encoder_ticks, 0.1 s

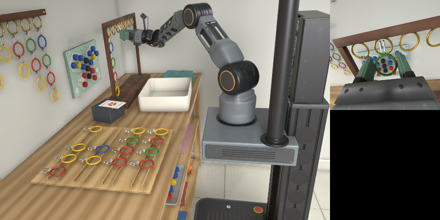R joints 45 41 76 122 59 -129, 634 -380 371, 99 4 16, 5 -100 -2, 54. Torso joints 469. Base. Camera 96 1028 580, 22 -89 -40, -98 -21 -7
2560,2519,2914,3435,2720,576,54,469,0,0,2048

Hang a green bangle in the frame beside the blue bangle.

2557,2525,2908,3437,2717,575,50,469,0,0,2048
